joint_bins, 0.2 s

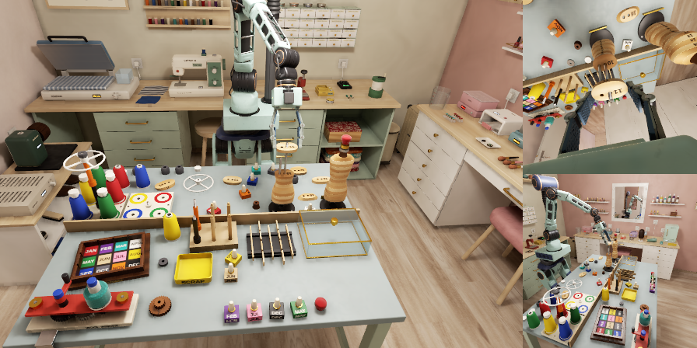R joints 12 11 32 110 -26 36 36, 560 118 1152, 47 0 -88, 0 100 0, 74. Torso joints 420. Base. Camera 1508 -73 1683, -82 9 -57, 9 100 3

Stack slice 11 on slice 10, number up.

127 129 127 129 126 126 130 119 128 128 128 128
